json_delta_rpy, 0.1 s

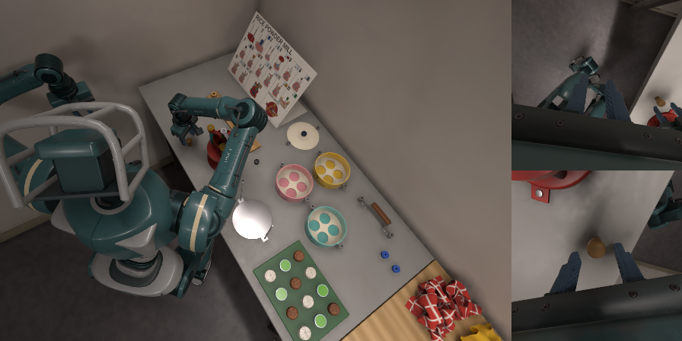R 411 -13 59, 0 0 -100, -97 25 0, 49. L 302 281 231, 0 0 -100, 71 -70 0, 25. Base. Camera -126 -336 1020, 44 2 -90, 23 -97 9

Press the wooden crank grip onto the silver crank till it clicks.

{"right": {"position": {"x": 0.0, "y": 0.0, "z": -7.8}}}
